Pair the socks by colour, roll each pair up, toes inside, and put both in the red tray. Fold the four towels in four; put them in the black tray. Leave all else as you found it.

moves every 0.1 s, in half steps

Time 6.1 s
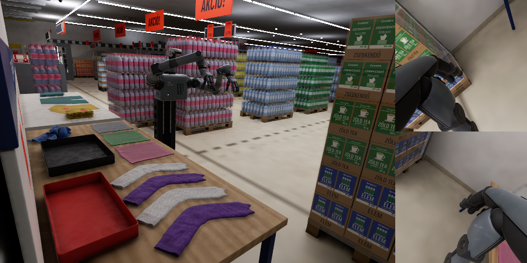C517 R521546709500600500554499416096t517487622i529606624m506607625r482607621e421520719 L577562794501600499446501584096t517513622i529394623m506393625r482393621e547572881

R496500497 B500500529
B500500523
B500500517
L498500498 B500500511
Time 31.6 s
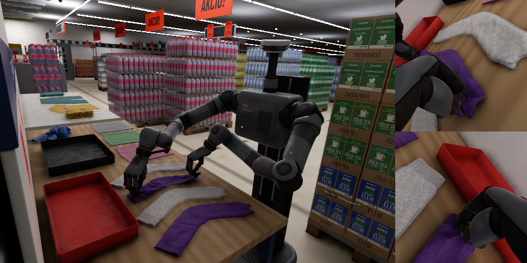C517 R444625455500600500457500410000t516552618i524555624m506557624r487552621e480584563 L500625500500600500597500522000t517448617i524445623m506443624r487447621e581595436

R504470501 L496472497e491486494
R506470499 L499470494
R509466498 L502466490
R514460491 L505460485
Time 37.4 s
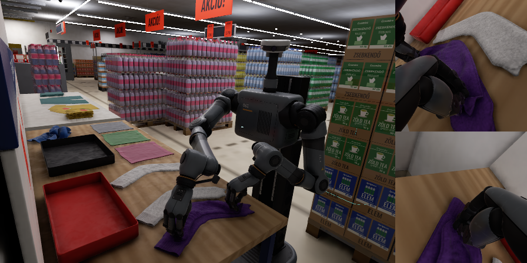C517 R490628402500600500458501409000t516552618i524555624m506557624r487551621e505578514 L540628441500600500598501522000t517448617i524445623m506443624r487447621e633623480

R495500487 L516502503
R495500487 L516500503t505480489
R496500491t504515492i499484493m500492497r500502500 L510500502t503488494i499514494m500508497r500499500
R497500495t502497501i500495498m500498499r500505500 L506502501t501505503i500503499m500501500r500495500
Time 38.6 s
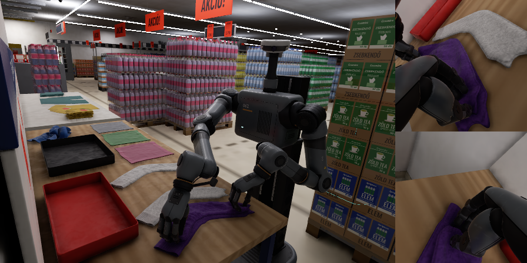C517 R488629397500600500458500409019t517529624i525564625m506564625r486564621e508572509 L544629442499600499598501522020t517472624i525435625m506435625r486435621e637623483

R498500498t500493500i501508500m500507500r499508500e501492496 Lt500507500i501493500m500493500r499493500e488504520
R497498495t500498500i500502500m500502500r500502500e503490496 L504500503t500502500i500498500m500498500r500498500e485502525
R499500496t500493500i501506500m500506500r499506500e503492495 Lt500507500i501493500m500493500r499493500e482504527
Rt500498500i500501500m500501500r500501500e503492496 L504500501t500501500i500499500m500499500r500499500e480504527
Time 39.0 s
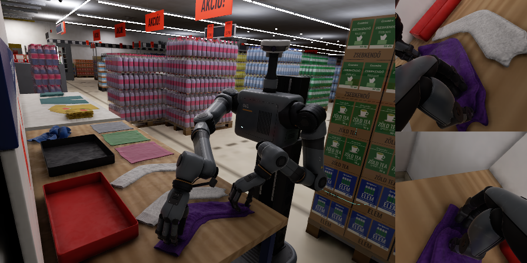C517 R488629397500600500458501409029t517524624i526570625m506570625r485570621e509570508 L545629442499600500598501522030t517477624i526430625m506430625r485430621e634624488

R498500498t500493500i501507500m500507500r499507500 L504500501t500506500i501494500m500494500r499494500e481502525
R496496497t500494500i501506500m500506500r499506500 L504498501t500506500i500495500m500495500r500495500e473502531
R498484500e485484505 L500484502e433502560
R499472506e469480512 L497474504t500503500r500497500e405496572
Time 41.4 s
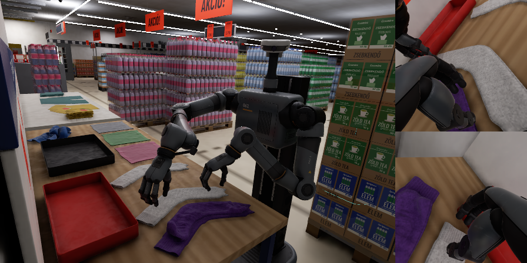C517 R469613425500600500453500412044t517516624i526577625m506577625r485578621e480564538 L518615456500600500598500522045t517484624i526423625m506423625r485422621e611622466

R449500567500502500500 L447500571e461490480
R447500571i500499500r500499500 L444500574e454486474
R447500569500502500500 L442498574e448480467
R447500567500502500500 L442498574e442474466
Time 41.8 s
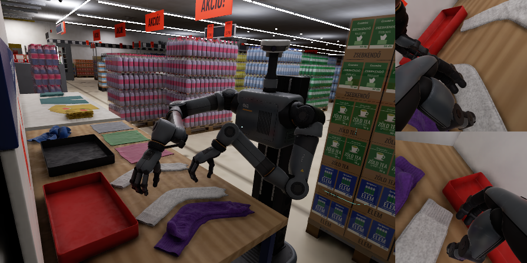C517 R457612440499600499452499412044t517516624i526577625m506577625r485577621e474564553 L505615472500600500597500522045t517484624i526423625m506423625r485422621e600619460

R447500567500502498500 L444500572e440472473
R450500565500502498500t500501500m500499500 L447500571e438466473
R454500562500502500500 L450498565e439462471
R458500557502502500500 L455500560e440460475
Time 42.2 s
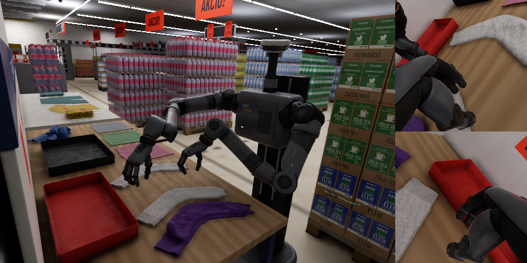C517 R446613454500600499450499413043t517517624i526577625m506577625r485577621e472562566 L493615487500600500598500522045t517484624i526423625m506423625r485422621e586611454

R458502553502502500500 L459502559e443458480
R457504550500502500500 L463502560502500502500e446456487
R457508550500504500500 L469504563e446456493
R455510550 L474508568e447456499
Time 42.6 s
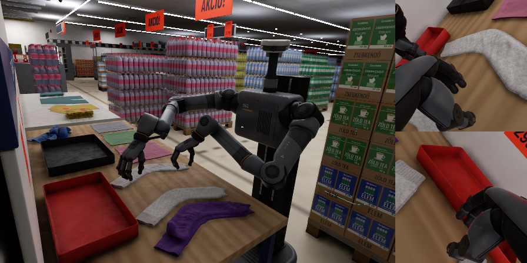C517 R437614465500600499449499414043t517517624i526577625m506576625r485577621e472561575 L485616501500600500597500522045t517484624i526423625m506423625r485422621e573602451

R455516550 L477512571e449462510
R455518548500502500500 L480514569e459478528
R458520544 L482514566
R461522539500502500500 L487514563
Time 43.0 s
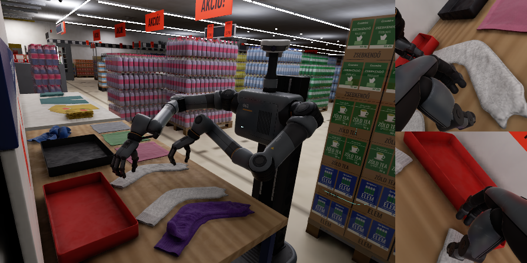C517 R427618476500600499448499415043t517517624i526577625m506576625r485577621e473560581 L480619516500600500597500522045t517484624i526423625m506423625r485422621e564596456

R466522534 L491516555
R474522527 L493516545
R479520520 L497516532e486494518
R487518512500502500500 L500516520e489490504
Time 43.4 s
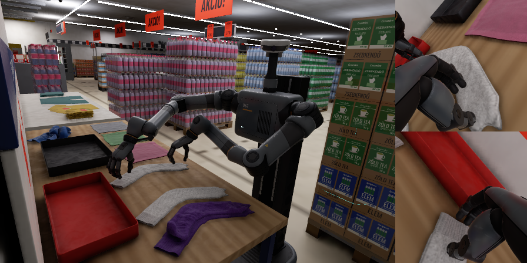C517 R421622482500600499447499415043t517517624i526577625m506576625r485577621e474562583 L479622526500600500597500522045t517484624i526423625m506423625r485422621e560596463

R495518505 L502516511e493490496
R500518500 L501516504e495490493
R500518498 L502516500
R500516500 L502516500
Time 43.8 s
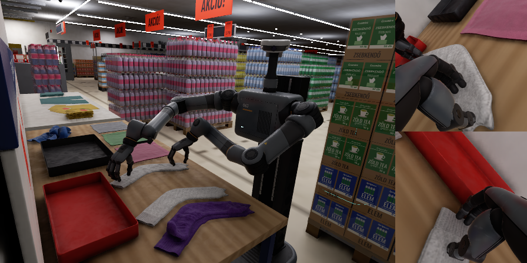C517 R420626483500600500446500416043t517517624i526577625m506576625r485577621e474563583 L479626528500600500598500522045t517484624i526423625m506423625r485422621e559594462

R500516500 L502516500
R500516500 L500516500
R502518500 L500518500
R502516500 L502516500
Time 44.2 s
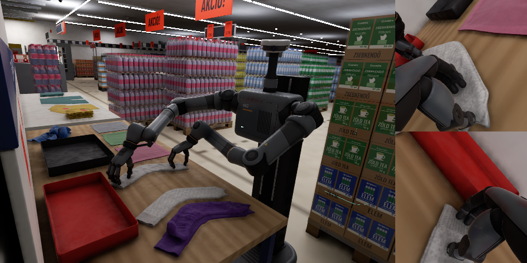C517 R420630483500600500446500416043t517517624i526577625m506576625r485577621e474565582 L479630528500600500597500522045t517484624i526423625m506423625r485422621e560595462

L502510500
R502506500
R500506500
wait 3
Rt500503500i500498500m500498500r500497500 L498504498t500498500i500503500m500502500r500502500
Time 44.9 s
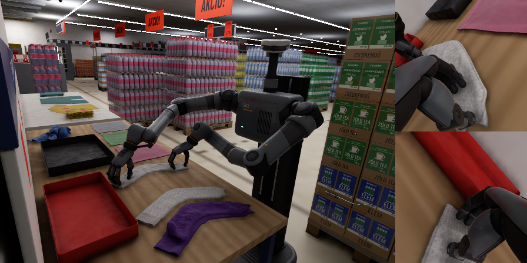C517 R420631483500600499446499416043t517517624i526576625m506576625r485577621e474565582 L479631528499600500597501522045t517484624i526423625m506423625r485422621e560595462

R502506502t500504500m500499500r501494500 L496504497t500494500r501506500
R503506505t501510499i500495500m500497500 Lt501488498i500506499m500503499
Rt501516497i499492499m500495499r500495500 L496504497t501483497i499509499m500505499r500505500
R501506504t501516497i499491499m500495499 Lt501485497i499509499m500505499r500504500
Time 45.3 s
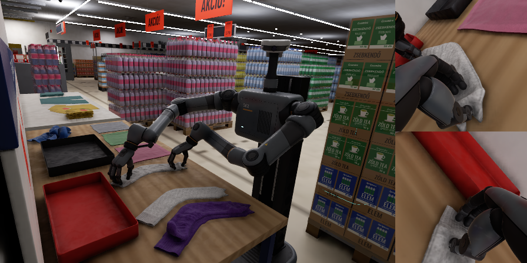C517 R421631483500600499446499416027t517528622i526570624m506572624r485570621e474565583 L478631528499600500597501522026t517471622i526429624m506427624r485428621e560595462

Rt501512497i499492498m500494499r500496500 L496502499m500505500
R501504504t501508499i500494499m500495500r500496500 L496502499t500494499i500506499m500505500r500504500
Rt500505499i500495499m500495500r500495500 Lt500495499i500505499m500505500r500505500
R501502504i500496500 L498502500i500505499m500504500
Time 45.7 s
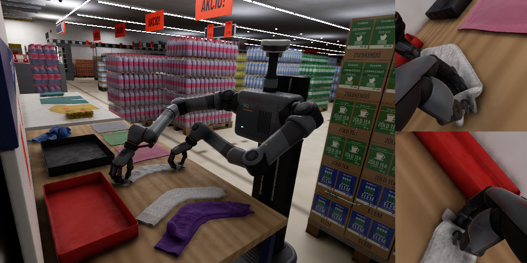C517 R421631484500600499446499416010t518538620i525563623m506566623r486566621e474565583 L478631527500600500597500522012t518462620i525436623m506433623r486434621e560595463

R501502504t500504499i500496500m500496500r500496500 L496502499t500496500i500505500m500504500r500504500
R501502504i500496500r500497500 Lt500497500i500504500r500503500
R501502504t500504500m500497500r500497500 L498500500t500496500i500504500m500503500r500503500
R503502505t500504500i500496500m500497500r500497500 L496502499t500496499i500504499m500503500r500504500
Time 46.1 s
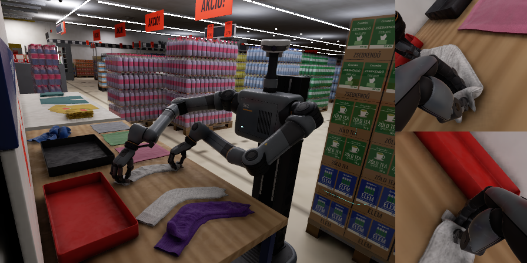C517 R421631485500600499446499416004t518540620i525560623m506562623r486562621e474565584 L477631527500600500598500522004t518459620i525440623m506437623r486437621e560595463

Rt500504499i500497499m500497500r500497500 L496502499t500496499i500504499m500504500r500504500
R502502502t500504499i500496499m500497500r500497500 L496500499t501496499i500504499r500504500
R501502504t501505499i500495499m500497500r500497500
R501502504 L496502499t501496499i500504500m500502500r500502500
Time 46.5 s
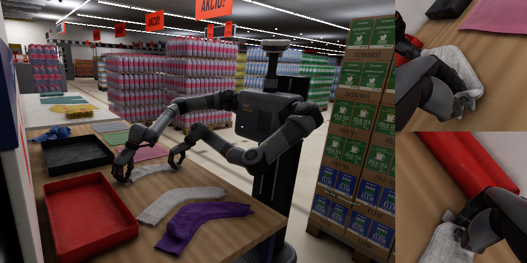C517 R421631485500600499446499416001t517542621i525559623m506559623r486558621e475565585 L476631527500600500598500522000t518457620i525441623m506440623r486442621e559595463

R502502502m500497500r500498500 Li500504499m500502500r500502500
R502504502t501506498i500494498r500497500 Lt501495499i500505499m500502500
Rm500497499 Lt501494498m500502500r500502500
Rt501507498m500497499
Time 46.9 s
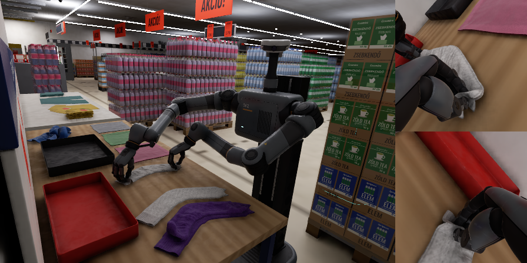C517 R422631486500600499446499416000t518542621i525558624m506558623r487555621e475565585 L476631527500600501598500522000t518458621i525442623m506442623r487444621e559595463

Lt501493498i500506499m500502500
Ri499494498 Lr500501500
Ri499493498r500499500 Lm500502499r500501500
R500502500 L498500498t501492497i499506498m500503499r500502500
R502492500500500500500t501507497m500497499 L498492498t501491497i499507498
R502482500498500502500 L499480496
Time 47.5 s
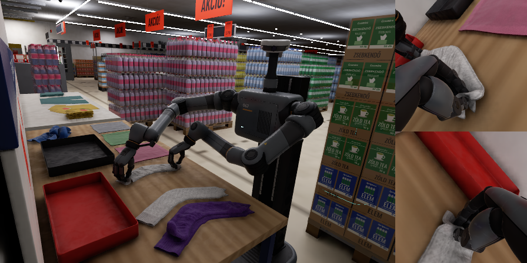C517 R422630486500600499446499416000t517542621i525558624m506557623r487554621e475565586 L476630527500600501597500522000t518458621i524442624m506444623r487446621e559594463

R504472499t501508497 L501472496
R507470497495500503500 L503472495m500503499r500501500
R507470495495500503500e500484510 L503472495
R507474495495500503500 L504472493i499508497
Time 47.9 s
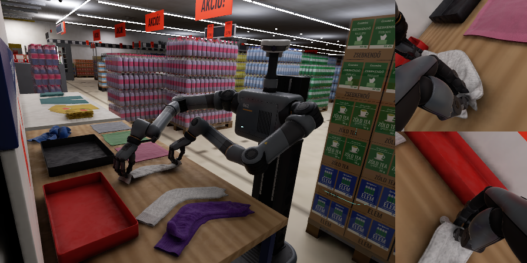C517 R423624485497600496446495416000t517542621i525558624m506557623r487554621e475562588 L476623526500600501598500522000t518458622i524443624m506444623r487447621e559593462

R509470488495498503500 L509472488t501490496r500501500
R514468482495498503500 L514470482e502492480
R522464474493498503500 L522468474
R527466467493496505500 L528466465
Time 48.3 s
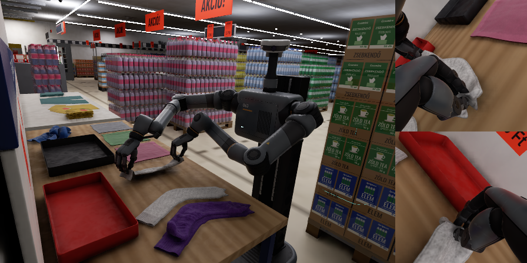C517 R427617480495600491448490415000t517542621i525558624m506557623r487554621e475560589 L480617521499600500598500522000t517458622i524443624m506444623r487448621e559592458

R533466458493496505500 L531464457e517494459
R536466452493496505500r500499500 L534466454e518488453
R539470451491494504500 L536470452e524492454
R541476451491494504500 L538474453
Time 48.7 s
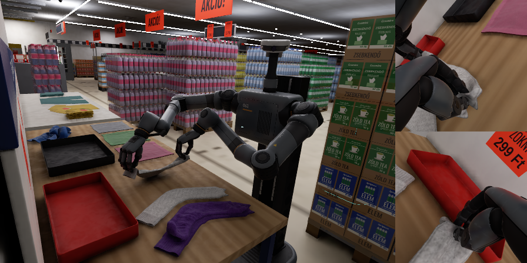C517 R435610470492599485452483414000t517542621i525558624m506557623r487553621e474561586 L488610511499600501598501522000t517458622i524443624m506444623r487448621e564591448

R541482451493496505500 L538482453
R538488453493496505500 L536488454
R536494456493496503500 L534496456
R533500458493498503500 L531498457
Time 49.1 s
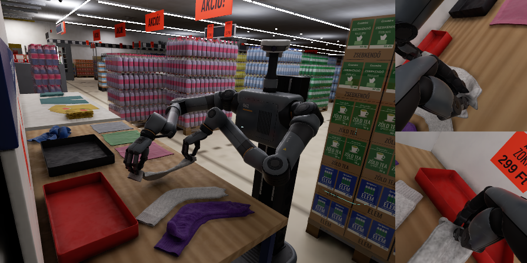C517 R443607460490597480455478414000t517542621i525558624m506557623r487553621e474565581 L496607501499600501598501522000t517458622i524443624m506444623r487448621e572592440

R533502458493498503500e500518471 L533502460
R533504458493498503500e500516471 L533504460
R533504458493498505500 L533504460
R531506457493498505500 L531504457
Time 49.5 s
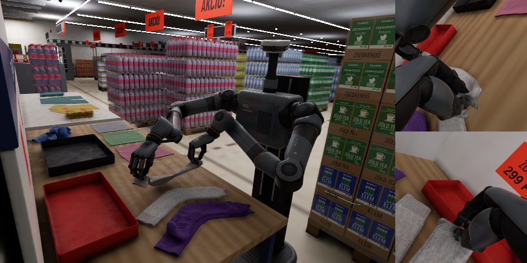C517 R450608450487596475456472414000t517542621i525558624m506557623r487553621e474569575 L503608492499600500598501522000t517458622i524443624m506444623r487448621e582594434

R531508457493498503500 L531508457e549496471
R532510455493498503500 L533510458
R532514455493498503500 L533512458
R532518455495498503500 L533516458
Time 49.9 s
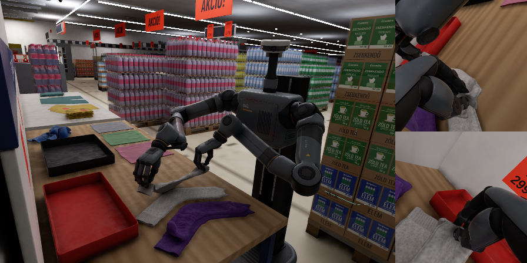C517 R457611440486595471458467415000t517542621i525558624m506557623r487553621e476575567 L510610482499600500598501522000t517458622i524443624m506444623r487448621e594594428

R534520456495498503500 L533520458
R532522455493498503500 L533522458
R532528454493498503500 L536528456
R531528457495498503500 L533528460
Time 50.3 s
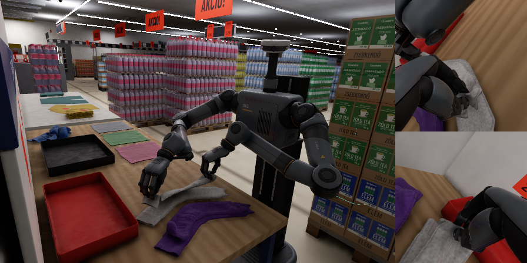C517 R464616430484593467460463416000t517542621i525558624m506557623r487553621e479582559 L517616473499600500598500522000t517458622i524443624m506444623r487448621e609593424

R520518473 L519518475
hold
R500500502498500500500
hold
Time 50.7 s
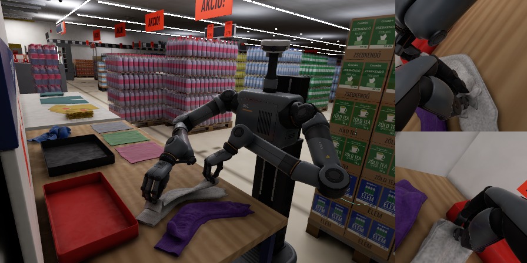C517 R466618428484593466461462416000t517542621i525558624m506557623r487553621e481585556 L519617471499600500598501522000t517458622i524443624m506444623r487448621e614593424

hold
hold
hold
hold
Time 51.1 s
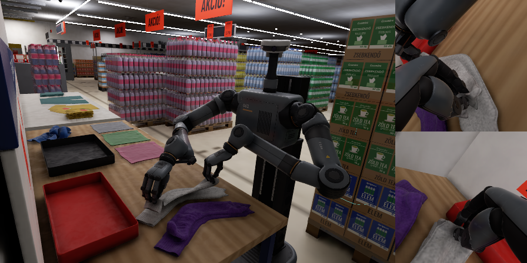C517 R466618428484593466461462416000t517542621i525558624m506557623r487553621e481585556 L519617471499600500598500522000t517458622i524443624m506444623r487448621e614593424

R500512500e500498498 L501514496
R502522498 L502528490
R502526498 L502530488
R502524500 L502524492
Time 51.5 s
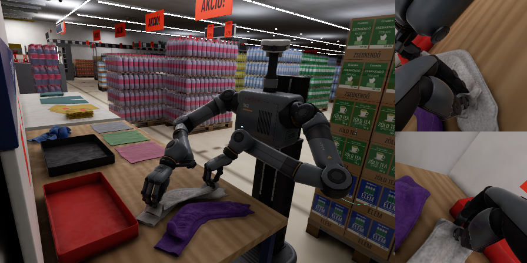C517 R466622428484593466461462416000t517542621i525558624m506557623r487553621e482586556 L519623469500600500598500522000t517458622i524443624m506444623r487448621e617593424

R502518500 L501520496
R503518505502500498500 L500518498
R505516507504500499500 L502516500
R504514509507500497500 L502514500
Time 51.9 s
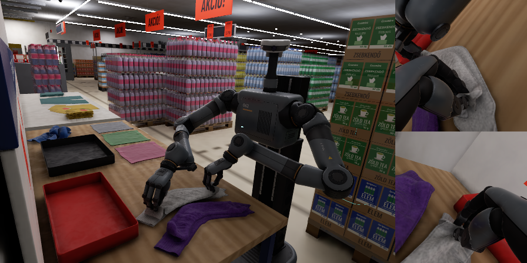C517 R467626429485593468460464415000t517542621i525558624m506557623r487553621e483587556 L519626469500600500598500522000t517458622i524443624m506444623r487448621e619594425

R504512511509500496500 L502510500
R505510513509500496500 L500508500
R507508514509500496500 L500506500
R507506514509500496500 L502504502
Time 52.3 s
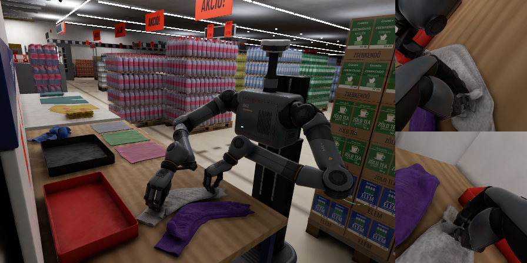C517 R468628432488596474459471413000t517542621i525558624m506557623r487553621e482586556 L519628469499600500598500522000t517458622i524443624m506444623r487448621e620594426

R504504509507500497500
hold
L500500500
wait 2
R495500493507500497500 L502500500
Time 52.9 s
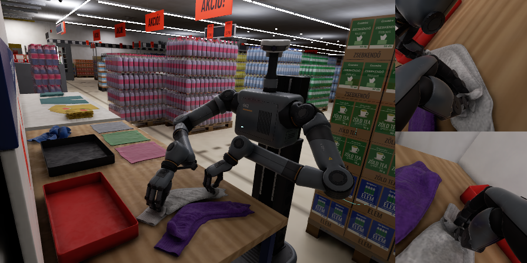C517 R468629433489596476459474413000t517542621i525558624m506557623r487553621e481585556 L519628469499600500598500522000t517458622i524443624m506444623r487448621e620595426

R492500488513500495500 L506500501
R493500486514500493500 L506502501
R495500487514500493500t501507498 L506502501
R496498491511500494500t501505498i500494498 L506500501t501494498i500506498m500501500r500498500
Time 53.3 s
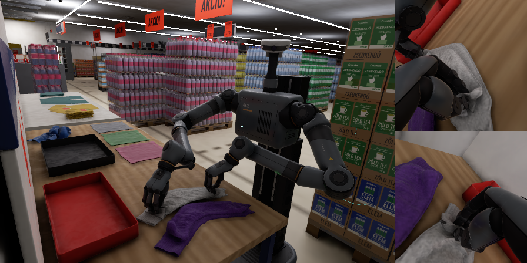C517 R467629430494599486458485411000t517542621i525558624m506557623r487553621e481580550 L520629469499600500598501522000t517458622i524443624m506444623r487448621e621595426

R495498493507500497500t501504499m500499500 L506500501t500503501i500500499m500497501r499494500
R497500495504500499500t500501500i500497499m500500501r500502500 Lt499509502i500496500m500495501r499491500
R497500495504500499500t500495501i500501500m500503501r499506500 L504500503t499509502i500497500r499493500
R497500495504500499500t499488502i501506501m500508501r499508499 L504500501t499512502i501493501m500493501r499492500
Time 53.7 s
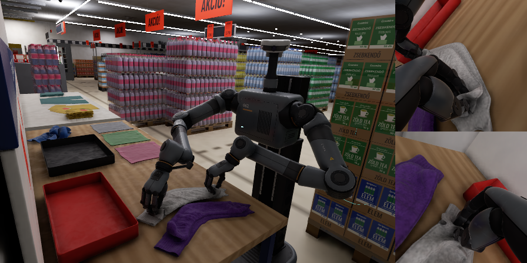C517 R466629429495599490458489410000t517541622i525558624m506557624r487555621e481578547 L521629469499600500598501522008t517464623i525440624m506440624r486440621e622595426

R497500493505500497500t499490502i500504501m500504500r499507500 L504500501t500505500i500498500m500498500r500498500
R497498493505500497500t500488501i501508500m500508500r499509500 L504500501t500508500i501493500m500493500r499493500e501494494
R497498493504500499500t500496500i500502500m500502500r500504500 L506500501t500501500i500499500m500499500r500499500
R497500495504500499500t500493500i501507500m500507500r499507500e500488488 Lt500506500i501494500m500494500r499494500
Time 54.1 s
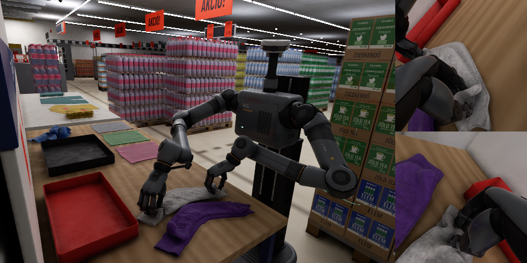C517 R466629428497600494458493410020t517529623i525565624m506565624r486565621e481577544 L522629469499600500598501522021t517472624i525434624m506434625r486434621e622594425

R497500495505500497500t500498500i500502500m500502500r500502500e500486488 L504500503t500502500i500498500m500498500r500498500
R497498495505500497500t500493500i501507500m500507500r499507500 L505500503t500507500i501493500m500492500r499493500
R497500493504500499500t500497500i500502500m500502500r500502500 Lt500502500i500498500m500498500r500499500
R497500493504500499500t500493500i501507500m500507500r499507500 L504500501t500506500i501494500m500494500r499494500
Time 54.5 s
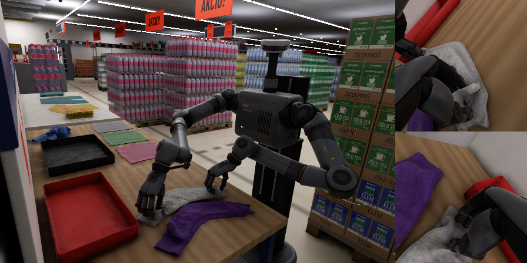C517 R465629427499600498457497410030t517524623i526570625m506571624r485570621e482574541 L523629470499600500598500522031t516477624i526429624m506429625r485429621e623594425

R496498497504500499500t500498500i500502500m500502500r500502500 L504498499t500502500i500499500m500499500r500499500
R497486505t500493500i501507500m500507500r499507500 L499486494t500507500i501493500m500494500r499493500
R498470512t500498500i500502500m500502500r500502500 L494474489t500502500i500499500m500499500r500498500
R497464516t500494500i501505500m500505500r499506500 L493470486t500506500i501494500m500494500r499494500
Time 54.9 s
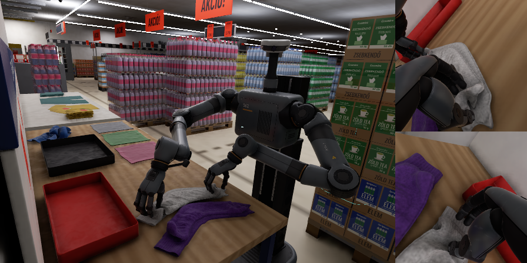C517 R464626427499600499457499409041t517518623i526576625m506576625r485576621e481573541 L523626469499600500598501522041t516482624i526425625m506425625r485424621e623592424

R499464516t500498500i500501500m500501500r500502500 L493468486t500502500i500499500m500499500r500499500
R499464516t500495500i500504500m500504500r500504500 L493468484t500505500i500496500m500495500r500496500
R499468514 L495470485i500497500
R498480508 L496482491
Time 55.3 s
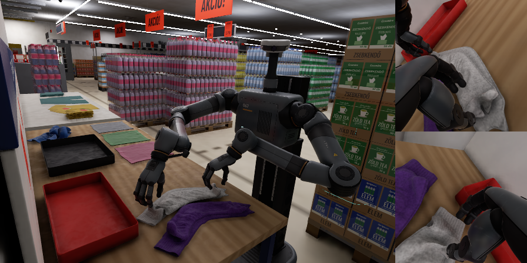C517 R464618431499600499457499410048t517514623i526579625m506579625r485579621e478570545 L522619465499600500598500522048t516486624i526421625m506421625r485421621e622589422

hold
hold
R500500500
R499498504 L502500502r500499500
